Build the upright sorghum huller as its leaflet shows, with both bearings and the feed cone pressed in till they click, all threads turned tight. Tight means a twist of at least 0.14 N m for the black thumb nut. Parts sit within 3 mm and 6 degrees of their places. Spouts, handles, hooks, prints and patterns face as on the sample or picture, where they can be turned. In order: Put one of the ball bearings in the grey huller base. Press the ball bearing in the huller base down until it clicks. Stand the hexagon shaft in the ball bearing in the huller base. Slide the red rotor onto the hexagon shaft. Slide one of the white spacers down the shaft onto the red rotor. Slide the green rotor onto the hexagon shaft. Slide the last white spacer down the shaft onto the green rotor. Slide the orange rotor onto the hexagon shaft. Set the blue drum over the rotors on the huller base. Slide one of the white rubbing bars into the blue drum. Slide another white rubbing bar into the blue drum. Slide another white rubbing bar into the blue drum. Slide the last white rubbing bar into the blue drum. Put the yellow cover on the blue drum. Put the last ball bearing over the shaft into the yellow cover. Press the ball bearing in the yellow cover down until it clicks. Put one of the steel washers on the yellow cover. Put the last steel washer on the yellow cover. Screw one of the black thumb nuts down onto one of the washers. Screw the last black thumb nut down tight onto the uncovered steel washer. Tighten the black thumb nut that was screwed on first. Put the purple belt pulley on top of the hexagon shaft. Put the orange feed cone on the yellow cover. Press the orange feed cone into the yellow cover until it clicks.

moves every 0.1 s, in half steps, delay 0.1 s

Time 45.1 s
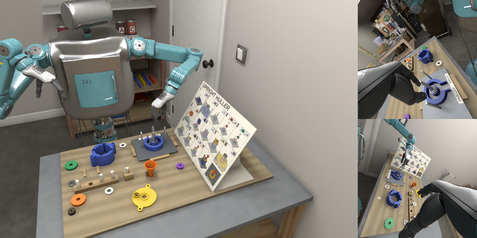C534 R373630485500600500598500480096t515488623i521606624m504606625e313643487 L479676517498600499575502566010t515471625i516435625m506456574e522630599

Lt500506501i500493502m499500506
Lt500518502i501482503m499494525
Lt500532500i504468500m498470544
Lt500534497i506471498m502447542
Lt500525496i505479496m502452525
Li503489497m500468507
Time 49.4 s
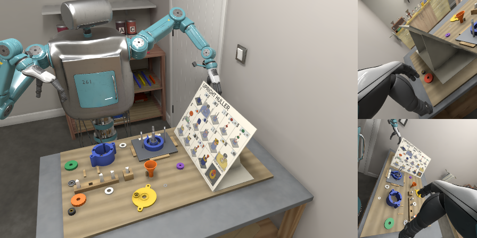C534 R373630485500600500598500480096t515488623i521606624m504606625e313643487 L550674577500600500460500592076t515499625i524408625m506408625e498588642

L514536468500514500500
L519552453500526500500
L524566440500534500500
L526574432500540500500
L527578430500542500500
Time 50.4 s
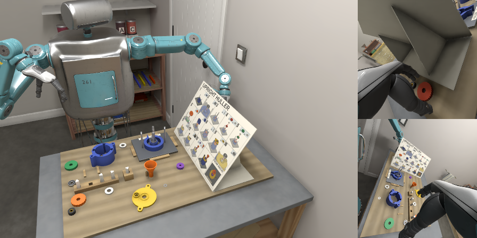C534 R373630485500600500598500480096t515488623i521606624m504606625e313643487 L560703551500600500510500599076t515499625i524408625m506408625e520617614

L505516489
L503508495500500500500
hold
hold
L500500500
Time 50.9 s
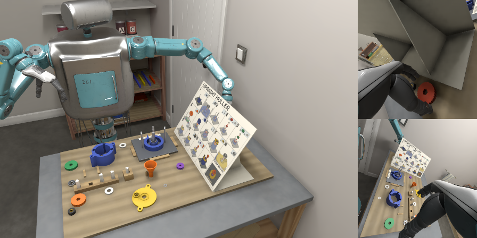C534 R373630485500600500598500480096t515488623i521606624m504606625e313643487 L562707547500600500513500599076t515499625i524408625m506408625e522620608

hold
hold
L500510500t500496500i500505500m500505500
L500518500
L500524500m500505500
L500524500t500500499i500501500m500501500
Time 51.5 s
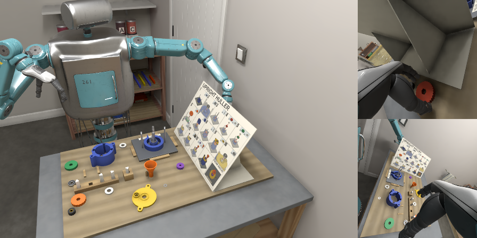C534 R373630485500600500598500480096t515488623i521606624m504606625e313643487 L562709547500600500514500599069t515495625i524412625m506412625e522621606

L500520500t500494500i500504500m500503500
L500512500t500499500i500501500m500501500
Lt500499500
Lm500499500
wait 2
Lt500495500i500505500m500505500
hold
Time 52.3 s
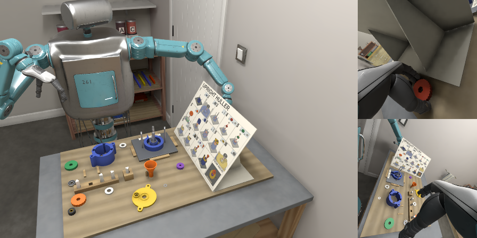C534 R373630485500600500598500480096t515488623i521606624m504606625e313643487 L562713547500600500513500599065t515493624i524414625m506413625e522623604

Lt500495500i500505500m500505500
Lt500495500i500505500m500505500
Li500505500m500505500
Lt500501500i500499500m500505500
Lt500496500i500501500m500501500
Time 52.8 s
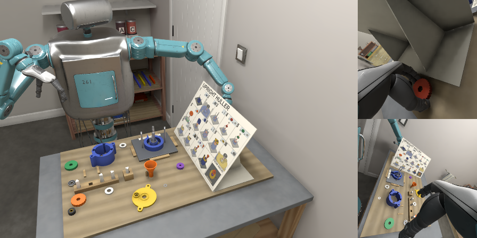C534 R373630485500600500598500480096t515488623i521606624m504606625e313643487 L562713547500600500513500599053t515489624i524420625m506421625e522623604

Lt501489499i500504499m500503499
Lt501482498i499508499m500505498
Lm500506498
Lt501483498i499509500m500508499
Lm500508499
hold
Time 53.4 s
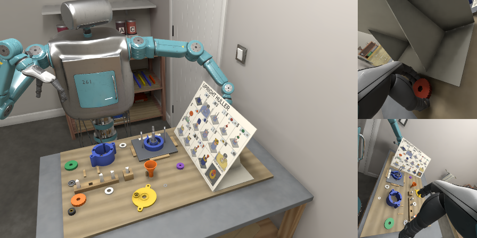C534 R373630485500600500598500480096t515488623i521606624m504606625e313643487 L562713547500600500513500599051t515487624i524420626m506421625e522623604

Li499509499
L500502500
hold
L500500500
L500490502
L497478505
L486468525
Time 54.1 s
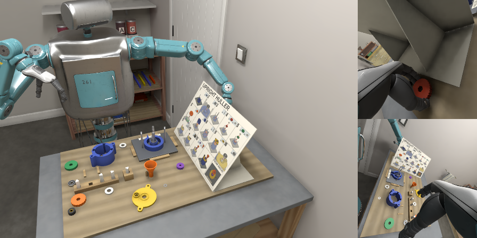C534 R373631485500600500598500480096t515488623i521606624m504606625e313643487 L561712547500600500513500599051t515487624i524421626m506421625e522622605

L472464549
L458466574
L449468587
L443472594e453464596
L440474591500502500500e445476594
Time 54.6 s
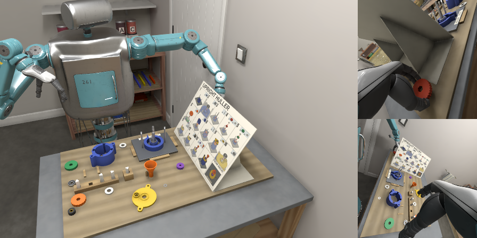C534 R373630485500600500598500480096t515488623i521606624m504606625e313643487 L552703564501600500513500599051t515487624i524421626m506421625e517613622

L426476579500512502500e444482583
L413478564501526502500
L403482537502540500500
L395486510500548500500
L393490483500550502500
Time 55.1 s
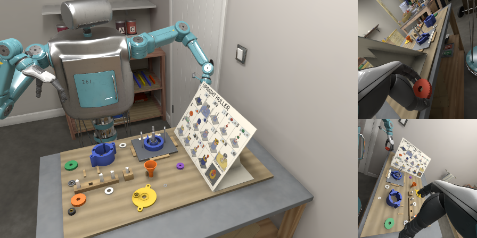C534 R373630485500600500598500480096t515488623i521606624m504606625e313643487 L531697580501600500534500594051t515487624i524421626m506421625e504607642

L398494464500548502500
L404490447501542502500
L408484435500536502500
L416478429500528500500e533488456
L424472423500520500500
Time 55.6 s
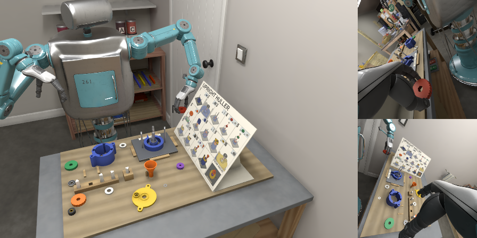C534 R373631485500600500598500480096t515488623i521606624m504606625e313643487 L505694568500600500566500575051t515487624i524421626m506421625e506604639

L431466416500510502500
L440460412500502502500
L449456412500494502500
L453454409500486500500
L456452408500478500500
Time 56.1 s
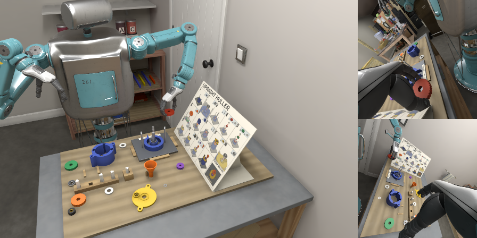C534 R373630485500600500598500480096t515488623i521606624m504606625e313643487 L489684546500600500569500572051t515487624i524421626m506421625e515605626

L456452408498470500500
L456452408498464501500
L458452408500462502500
L461454413500468502500
L465458420498474500500
